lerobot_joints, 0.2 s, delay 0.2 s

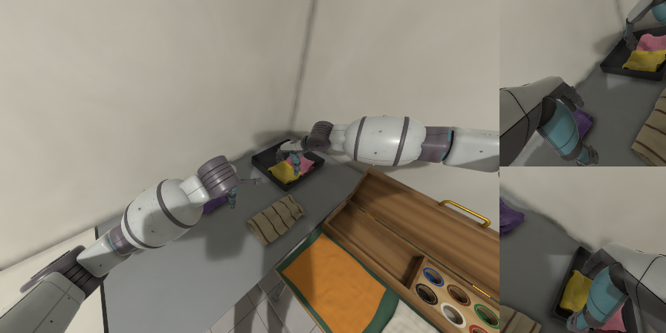R joints 101 62 -103 105 61 -42 31, 722 -302 973, 3 -7 -100, 91 41 0, 92, tips 21 2 153, 30 114 154, 6 114 154. L joints 59 27 -58 126 18 -104 64, 581 -15 1003, 5 -1 -100, -100 1 -5, 92, tips 21 -2 153, 30 -114 155, 6 -114 155. Torso joints 531. Base. Head -10 42. Camera 158 -14 1514, 73 -13 -67, -17 -98 0
{"right_j1.pos": 101.5, "right_j2.pos": 62.5, "right_j3.pos": -103.5, "right_j4.pos": 104.9, "right_j5.pos": 61.3, "right_j6.pos": -42.0, "right_j7.pos": 30.7, "right_grip.pos": 77, "right_thumb_x.pos": 20.9, "right_thumb_y.pos": 2.1, "right_thumb_z.pos": 153.1, "right_index_x.pos": 29.9, "right_index_y.pos": 114.2, "right_index_z.pos": 154.4, "right_middle_x.pos": 5.7, "right_middle_y.pos": 114.2, "right_middle_z.pos": 154.2, "left_j1.pos": 58.5, "left_j2.pos": 26.6, "left_j3.pos": -57.8, "left_j4.pos": 126.0, "left_j5.pos": 18.0, "left_j6.pos": -103.5, "left_j7.pos": 64.4, "left_grip.pos": 77, "left_thumb_x.pos": 20.9, "left_thumb_y.pos": -1.6, "left_thumb_z.pos": 153.3, "left_index_x.pos": 30.1, "left_index_y.pos": -113.9, "left_index_z.pos": 154.8, "left_middle_x.pos": 5.7, "left_middle_y.pos": -114.4, "left_middle_z.pos": 154.5, "t1.pos": 531.0, "forward.pos": 0.0, "left.pos": 0.0, "turn_left.pos": 0.0, "pan.pos": -10.0, "tilt.pos": 42.1}

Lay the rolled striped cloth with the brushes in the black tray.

{"right_j1.pos": 99.0, "right_j2.pos": 67.2, "right_j3.pos": -103.5, "right_j4.pos": 112.7, "right_j5.pos": 53.6, "right_j6.pos": -42.5, "right_j7.pos": 34.3, "right_grip.pos": 77, "right_thumb_x.pos": 21.0, "right_thumb_y.pos": 2.6, "right_thumb_z.pos": 153.1, "right_index_x.pos": 29.8, "right_index_y.pos": 113.6, "right_index_z.pos": 154.4, "right_middle_x.pos": 5.8, "right_middle_y.pos": 113.7, "right_middle_z.pos": 154.2, "left_j1.pos": 56.3, "left_j2.pos": 18.3, "left_j3.pos": -63.4, "left_j4.pos": 122.4, "left_j5.pos": 8.9, "left_j6.pos": -112.5, "left_j7.pos": 74.3, "left_grip.pos": 77, "left_thumb_x.pos": 21.1, "left_thumb_y.pos": -2.2, "left_thumb_z.pos": 153.3, "left_index_x.pos": 30.1, "left_index_y.pos": -113.5, "left_index_z.pos": 154.7, "left_middle_x.pos": 5.7, "left_middle_y.pos": -114.7, "left_middle_z.pos": 154.6, "t1.pos": 530.7, "forward.pos": -0.1, "left.pos": -0.1, "turn_left.pos": 0.0, "pan.pos": -10.1, "tilt.pos": 42.1}
